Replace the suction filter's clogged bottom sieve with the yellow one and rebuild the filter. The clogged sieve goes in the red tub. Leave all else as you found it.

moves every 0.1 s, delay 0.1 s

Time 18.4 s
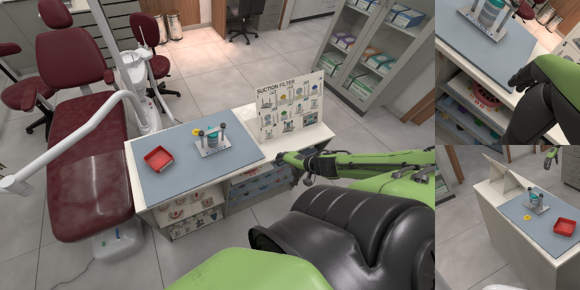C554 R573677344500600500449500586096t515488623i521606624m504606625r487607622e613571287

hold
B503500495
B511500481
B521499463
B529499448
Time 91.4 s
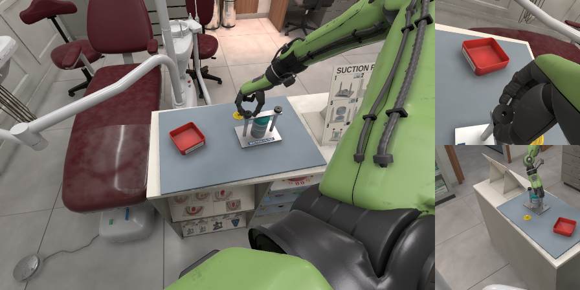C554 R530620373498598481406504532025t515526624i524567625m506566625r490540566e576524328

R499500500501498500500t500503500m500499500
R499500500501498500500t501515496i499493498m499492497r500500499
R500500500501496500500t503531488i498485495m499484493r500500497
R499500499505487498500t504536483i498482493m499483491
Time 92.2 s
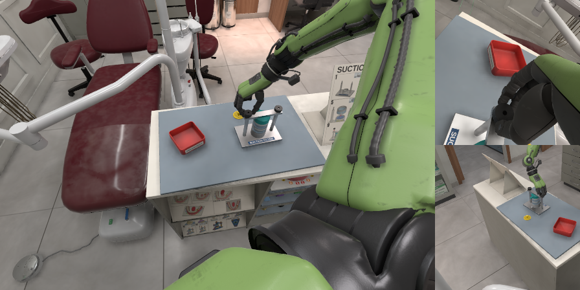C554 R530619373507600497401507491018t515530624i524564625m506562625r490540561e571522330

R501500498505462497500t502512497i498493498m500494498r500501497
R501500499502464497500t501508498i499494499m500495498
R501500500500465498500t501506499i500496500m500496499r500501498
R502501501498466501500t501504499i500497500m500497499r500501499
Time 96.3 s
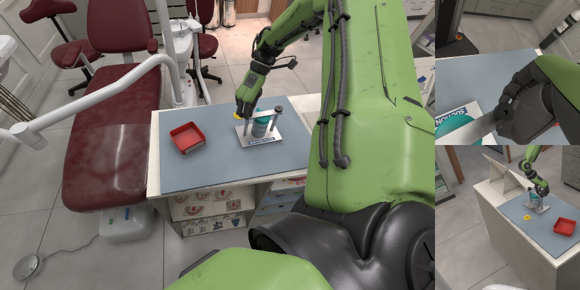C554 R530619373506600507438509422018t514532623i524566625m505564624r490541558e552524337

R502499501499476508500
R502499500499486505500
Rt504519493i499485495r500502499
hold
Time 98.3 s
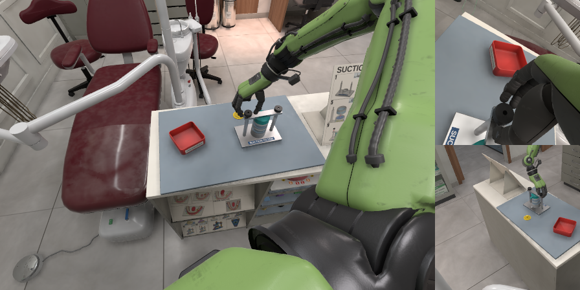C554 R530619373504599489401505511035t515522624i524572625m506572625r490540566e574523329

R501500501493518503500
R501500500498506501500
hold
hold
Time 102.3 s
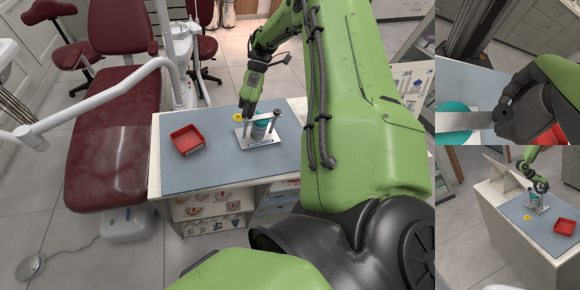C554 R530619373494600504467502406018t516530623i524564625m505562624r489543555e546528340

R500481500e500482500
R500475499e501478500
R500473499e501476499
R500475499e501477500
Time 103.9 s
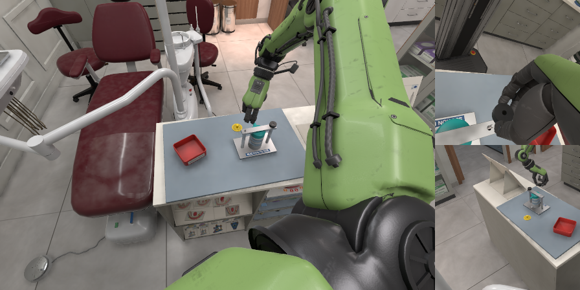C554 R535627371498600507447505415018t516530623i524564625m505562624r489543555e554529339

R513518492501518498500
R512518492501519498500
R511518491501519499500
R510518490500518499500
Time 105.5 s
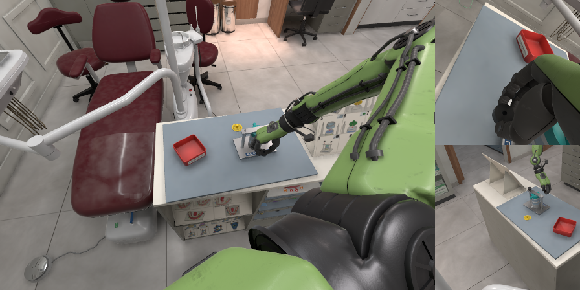C554 R547653352505600496400506508018t514530623i524564625m505562624r489543555e588542325

R498509487497518502500
R497508488497518502500
R497507488497518502500
R497506489497516502500
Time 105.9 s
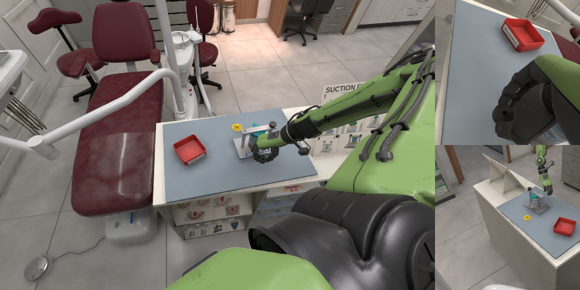C554 R546657346500600490407504538018t514530623i524564625m505562624r489543555e597547317

R497504491498513502500
R498502495499507501500
R499500498
hold
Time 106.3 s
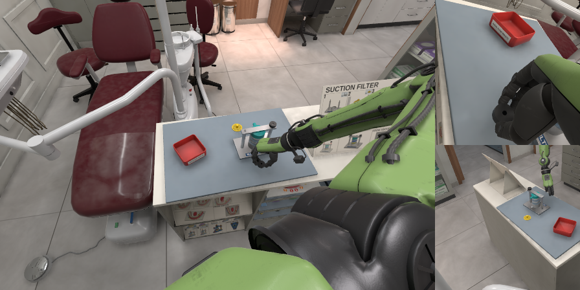C554 R544658344497599488413503549018t514530623i524564625m505562624r489543555e599550315

Rt503517495i498488496m501495498
R500500500500500500500
R500504500e500505500
R500513500e500513500
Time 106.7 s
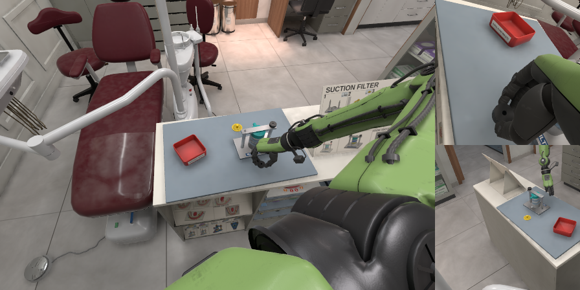C554 R545658344497599488413503549018t515530624i524564625m507562624r489543555e600550315

R500521500e500520500
R499525500t503516495m499496499e500523500
R499524501e500522500
R499520501e499521501
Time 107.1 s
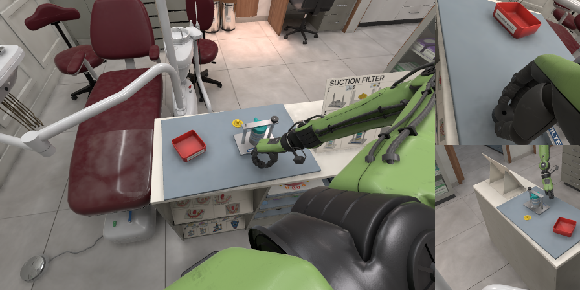C554 R545659343497599488413503549019t515530624i524564625m506562624r489543555e600550314

R499513501e499513501
hold
hold
Rt502518494
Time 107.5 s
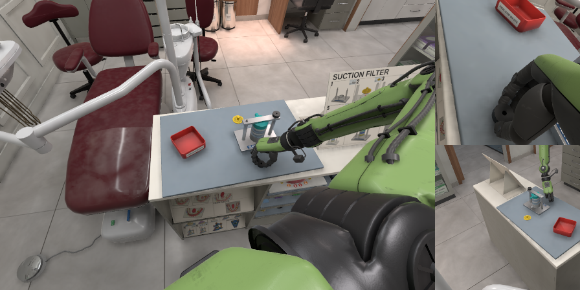C554 R544658344497599488413503548018t515529624i524564625m506561624r489543555e599550315

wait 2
Rt501510497i499493498m500498499
Rt500501500i500499500m500499500
Rt500498500i500501500m500501500
Rt500497500i500503500m500503500
Rt500497500i500504500m500504500
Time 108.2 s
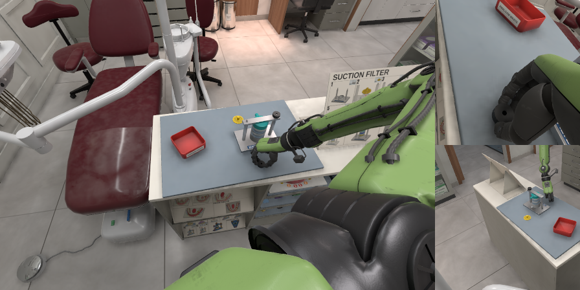C554 R544658344497599488413503549022t515528624i524565625m506563624r489543555e599550315

Rt500493500i500507500m500509500r500499502
Ri500506500m500509501r501498506
Ri500505500m501510501r501497507
Rt500497501m501508502r501498506
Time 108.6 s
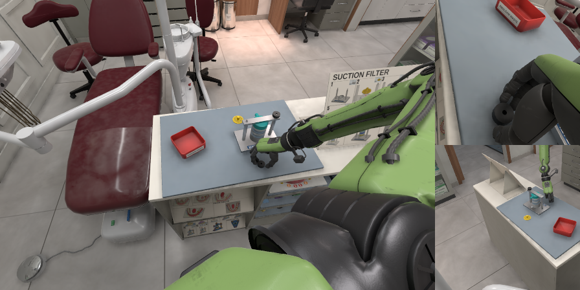C554 R545658344497599488413503549034t515522624i524572625m506569624r489542558e599550315

Rm501507502r500499505
Rm500506502
Rm500507502
hold
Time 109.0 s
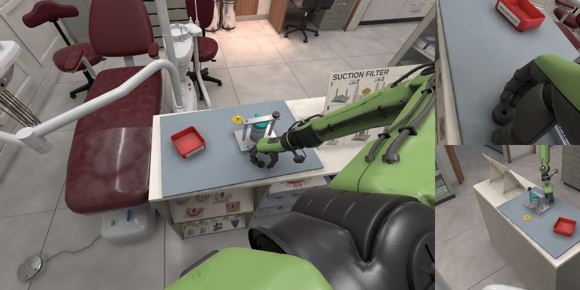C554 R544658344497599488413503549040t515519625i524574625m506573624r490540565e599550315

Rr500500501
Rm501507503
R500499500
R500493500m500508503e500492500
R500485499e500484500
R500477499m500499500e499479501
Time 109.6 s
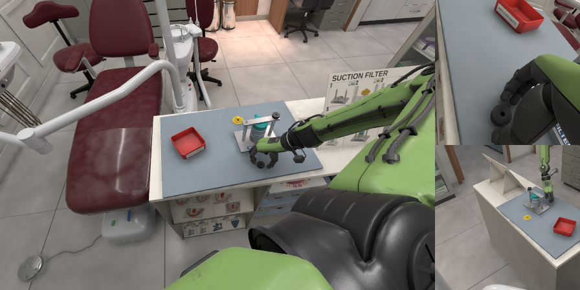C554 R544658344497599488413503549043t515519625i524574625m506580627r490540566e599550314

R500472499m500495499e499476501
R500471499m500494498e499476502
R501473499e499477501
R502475499e500478500
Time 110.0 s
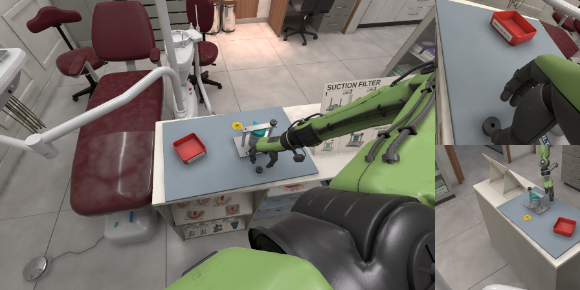C554 R544658344496599488412503548041t515519625i524574625m506575625r490540566e599549315

R502477498e501479499
R502483498e501483499
hold
hold
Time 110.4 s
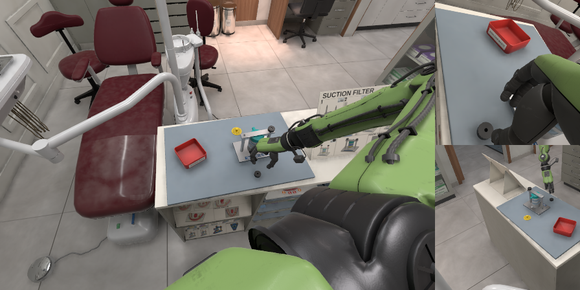C554 R545658344497599488413503549040t515519625i524574625m506574625r490540566e600550315

hold
hold
hold
R503495510499500501500t500501500
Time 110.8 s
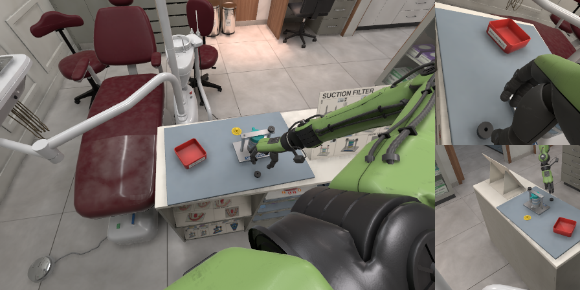C554 R545658344497599488413503549040t515519625i524574625m506574625r490540566e599550314

R507491521498499501500t501510498i499496500m500496499r500500499
R510486529498499501500t500502500i500498500m500498500r500501500
R512482533497499502500t501511498i499495500m500495499r500500499
R512477534497499502500t500497501i500501501m500500501r500500501
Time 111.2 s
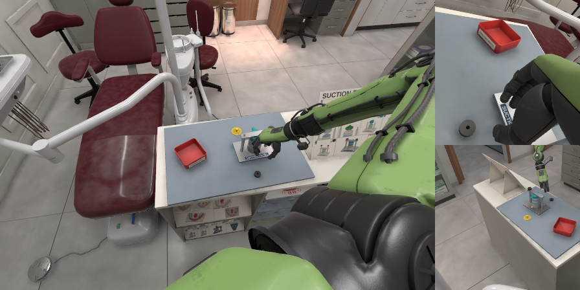C554 R548654353495599485412503547033t515524624i523572625m506572625r490540566e597547317

R512474532497499501500i500501500
R511472531497499501500t499494501
R510469530497499500500m500501500
R509467528497499500500
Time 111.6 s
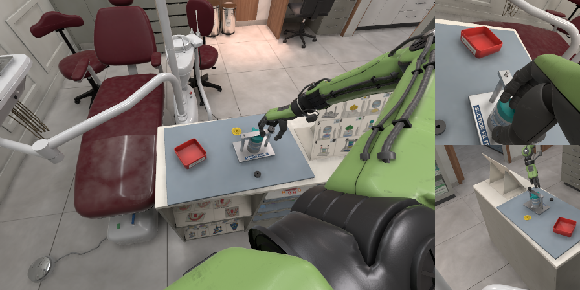C554 R553642367493598480411503546035t515522625i523572625m506572626r490540567e592542321

R509466525497499500500
R508469520497499500500
R505474515
R502485509
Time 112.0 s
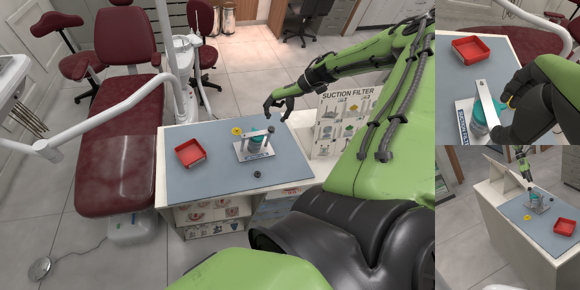C554 R557628377493597476410505544036t515521625i523572625m506572625r490540567e587537325

R501495503
hold
R500500499
R500501499
R500505499e500505500
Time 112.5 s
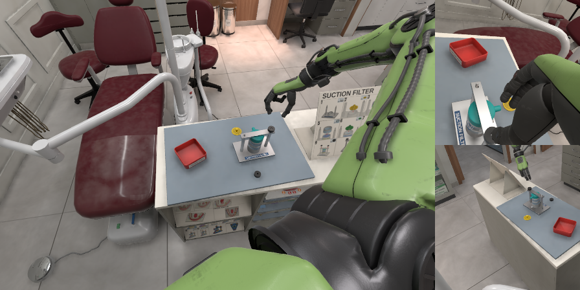C554 R557626379493597476410505544036t515521625i523572625m506572625r490540567e586536325

R500513500e499512500
R500520500e499519500
R500524501e499522500
R499525501e500522500
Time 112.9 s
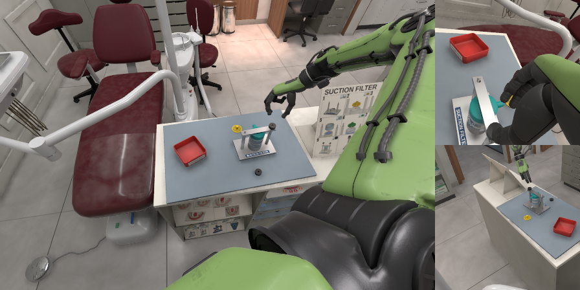C554 R558627379494597476410505544036t515521625i523572625m506572625r490540567e586536325

R499522500e499521500
R500515500e499519500
Re499509500
hold
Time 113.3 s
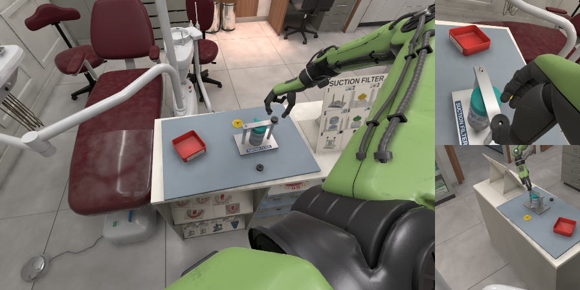C554 R558626379493597476410505544036t515521625i523572625m506572625r490540567e586536325

R499499499
hold
hold
R500501500
R500506500e499507500
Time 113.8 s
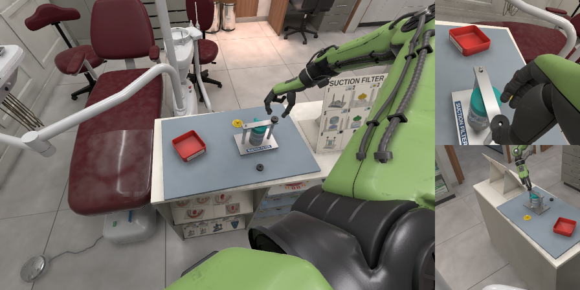C554 R557626379493597476410505544036t515521625i523572625m506572625r490540567e586536325

R500513500e499514500
R500518500e499519500
R500517501e499518500
R500511500e499513500
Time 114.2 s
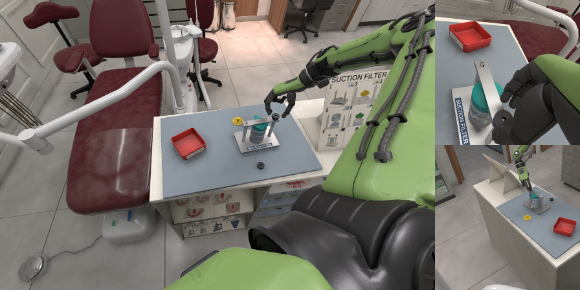C554 R557626379493597476410505544036t515521625i523572625m506572625r490540567e586537325

Re499505500
R499500499500500500500
hold
R500500500
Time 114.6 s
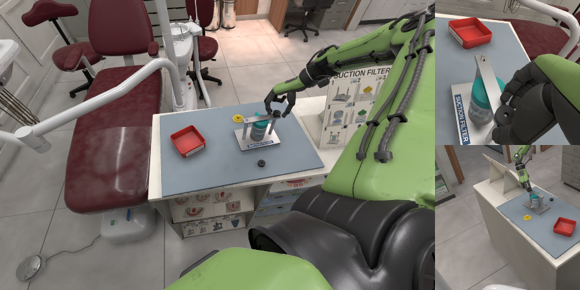C554 R557626379493597476410505544036t515521625i523572625m506572625r490540567e586536325

hold
Rt500506500i500496500m500495500
hold
R500501500500499500500t500506500i500496500m500495500
Rt500504500i500496500m500495500
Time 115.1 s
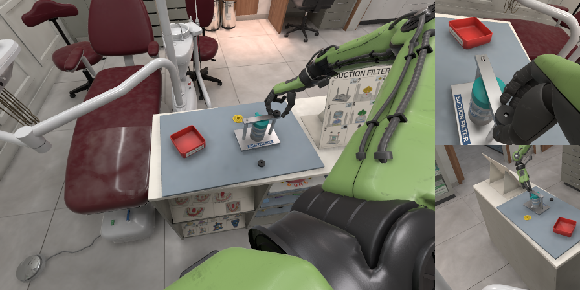C554 R557626379493597476410505544027t515526625i523569625m506568625r490540567e586536325

R500501500500499500500t500500499i500496500
R500501499501499499500t500504499i500499500m500499499r500500499
R500501499501498499500t501517495i499495498m499494497r500500497
Rt503530489i499489496m499488494
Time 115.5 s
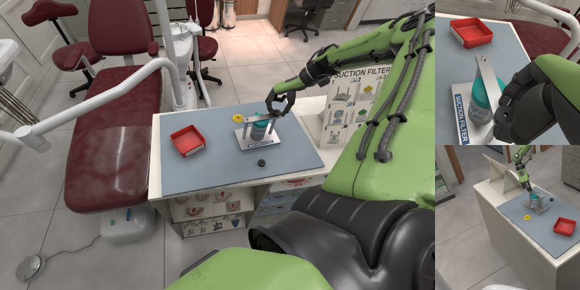C554 R558626379494597477410505543024t515526624i523565625m507566625r490540566e586536325

R499500499502494499500t505541480i498482493m499481491r500500497
R498500499505484498500t505541479i498482493m499480491r500500497
R497500498507475497500i497481493r500500497
R497500498509469497500t504537482i497482494m500482493r500500497
